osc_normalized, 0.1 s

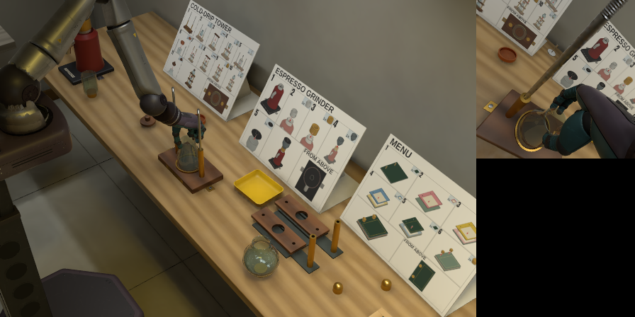R 515 -56 118, 0 -1 -100, 100 0 0, 43, tips 14 16 124, 24 74 125, 6 74 126, -10 43 56, -22 42 51. Base. Camera -268 -1391 1377, 45 61 -65, 81 -59 0

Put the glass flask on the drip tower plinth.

[0.000, 0.000, 0.000, 0.000, 0.000, 0.000, 0.01, 0.000, -0.013, 0.001, 0.000, 0.017, 0.000, 0.000, 0.017, 0.001, 0.000, 0.000, 0.000, 0.000, 0.000, 0.000, 0.000, 0.000, 0.000]
